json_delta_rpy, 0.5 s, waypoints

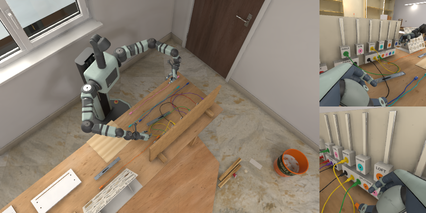R 604 -212 169, -1 72 -70, 100 0 -1, 15, tips 12 21 104, 13 59 105, 5 37 62, -8 34 55. L 508 280 201, -40 -68 -62, -86 51 0, 15, tips 13 -20 104, 12 -59 105, 5 -37 62, -8 -34 55. Base. Camera 955 -821 1892, -20 44 -88, 87 49 5

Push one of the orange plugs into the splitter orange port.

{"right": {"position": {"x": 46.5, "y": 29.7, "z": -115.4}, "rotation": {"roll": -3.5, "pitch": -1.2, "yaw": -19.0}, "thumb": {"thumb_x": 0.2, "thumb_y": 0.1, "thumb_z": 0.0}, "index": {"index_x": -0.1, "index_y": -0.3, "index_z": -0.1}, "middle": {"middle_x": -0.2, "middle_y": -0.6, "middle_z": -0.2}, "ring": {"ring_x": 0.0, "ring_y": 0.0, "ring_z": -0.4}}, "left": {"position": {"x": 0.3, "y": 0.5, "z": -0.3}, "thumb": {"thumb_x": -0.2, "thumb_y": 0.2, "thumb_z": 0.8}, "index": {"index_x": -0.2, "index_y": 0.4, "index_z": 0.0}, "middle": {"middle_x": 0.0, "middle_y": -0.1, "middle_z": 0.2}, "ring": {"ring_x": 0.0, "ring_y": -0.3, "ring_z": -0.5}}, "base": {"forward": -0.1, "left": 0.0, "turn_left": 0.0}}
